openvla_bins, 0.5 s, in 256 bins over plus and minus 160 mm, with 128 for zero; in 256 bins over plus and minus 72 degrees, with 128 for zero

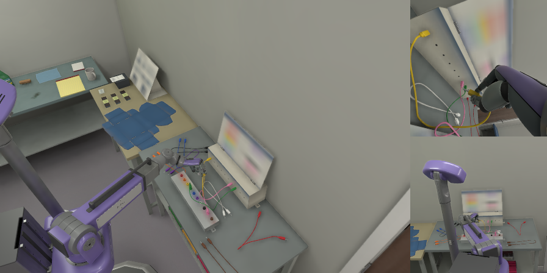R -11 207 1544, 52 82 24, 85 -53 -1, 0, tips 17 39 122, 16 60 122, 7 32 70, -8 29 64, -17 31 56. Base. Camera 1392, -3 -71 -70

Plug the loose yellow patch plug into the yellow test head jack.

65 123 141 80 104 90 0 128 128 128 128 128 128 128 128 128 128 128 128 128 128 128 128 128 128
